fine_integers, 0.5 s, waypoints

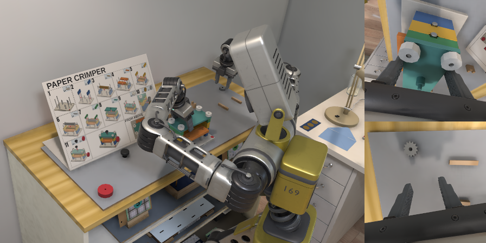R 407 -611 83, 7 -19 -98, -99 11 -9, 47. L 399 -169 113, -13 -38 -92, 94 -33 0, 71. Base. Camera -96 1053 1016, 31 -77 -56, -89 -44 10
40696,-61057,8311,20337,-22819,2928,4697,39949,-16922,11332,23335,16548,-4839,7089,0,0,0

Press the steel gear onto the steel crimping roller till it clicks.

42329,-68951,7707,18806,-19799,4916,4697,39957,-16929,11329,23398,16478,-4967,6102,-10,-1,2
